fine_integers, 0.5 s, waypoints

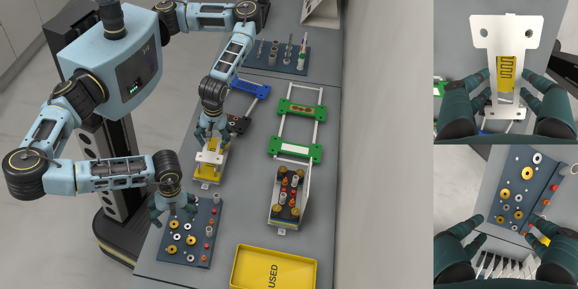R 416 -300 131, 0 0 -100, 77 64 0, 67, tips 19 -42 127, 19 42 127, -19 41 127, -19 -41 127. L 370 16 118, 0 1 -100, -95 -32 0, 46, tips 19 31 130, 19 -31 131, -19 -31 131, -19 31 131. Base. Camera 798 -768 1115, -31 58 -75, 88 47 1
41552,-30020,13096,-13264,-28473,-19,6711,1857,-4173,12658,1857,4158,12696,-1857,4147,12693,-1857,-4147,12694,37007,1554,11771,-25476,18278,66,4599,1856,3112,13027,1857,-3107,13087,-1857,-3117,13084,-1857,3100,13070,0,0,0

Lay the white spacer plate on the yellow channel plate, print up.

41568,-29941,13112,-13266,-28478,-8,6760,1857,-4166,12706,1857,4219,12714,-1857,4219,12714,-1857,-4218,12714,36818,1006,10091,-24999,18996,-50,3076,1856,1545,12709,1857,-508,12288,-1857,-613,12381,-1857,598,12368,-12,-26,0
